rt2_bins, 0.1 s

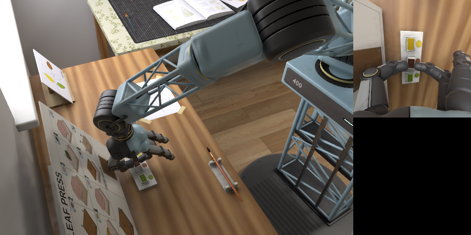R 671 -173 32, -21 -10 -97, -97 12 20, 11, tips 0 -21 158, 30 108 170, 0 14 160, -30 100 174. Camera 925 460 910, -37 -60 -71, -85 52 1

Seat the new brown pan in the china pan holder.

0 128 129 128 128 128 129 255 128 128 128 128 128 128 128 128 128 128 128 128
